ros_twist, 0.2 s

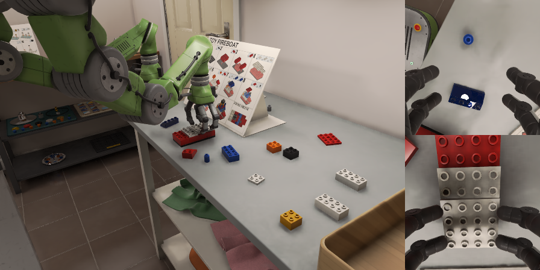R 516 -41 31, -6 -1 -100, 27 96 -3, 57, tips 18 -39 138, 18 33 132, -18 33 131, -18 -37 132. L 498 183 76, 0 0 -100, 95 31 0, 78, tips 19 47 146, 18 -47 147, -18 -47 146, -18 47 147. Base. Camera -127 -745 469, 61 66 -44, 71 -70 -7

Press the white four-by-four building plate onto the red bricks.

right_twist: {linear: {x: 0.000, y: -0.002, z: -0.002}, angular: {x: 0.31, y: -0.07, z: 0.00}}
right_gripper: {position: 0.041}
right_thumb: {thumb_x: 0.000, thumb_y: -0.005, thumb_z: 0.002}
right_index: {index_x: 0.000, index_y: 0.008, index_z: 0.006}
right_middle: {middle_x: 0.000, middle_y: 0.008, middle_z: 0.006}
right_ring: {ring_x: 0.000, ring_y: -0.005, ring_z: 0.004}
left_twist: {linear: {x: 0.000, y: 0.002, z: 0.000}, angular: {x: 0.00, y: 0.00, z: 0.00}}
left_gripper: {position: 0.078}
left_thumb: {thumb_x: 0.000, thumb_y: 0.000, thumb_z: 0.000}
left_index: {index_x: 0.000, index_y: 0.000, index_z: 0.000}
left_middle: {middle_x: 0.000, middle_y: 0.000, middle_z: 0.000}
left_ring: {ring_x: 0.000, ring_y: 0.000, ring_z: 0.000}
cmd_vel: {linear: {x: 0.000, y: 0.000}, angular: {z: 0.00}}
